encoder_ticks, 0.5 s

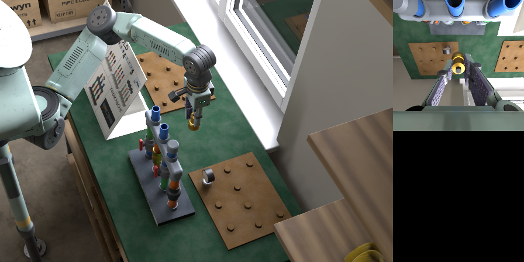R joints -38 118 71 98 61 102 114, 663 -143 1057, 3 0 -100, 2 100 0, 22. Torso joints 611. Base. Camera 121 -1113 2431, 30 53 -79, 91 -40 8
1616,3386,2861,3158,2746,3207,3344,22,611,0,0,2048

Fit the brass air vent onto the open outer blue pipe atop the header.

1478,3412,2705,3234,2638,3284,3320,0,611,0,0,2048
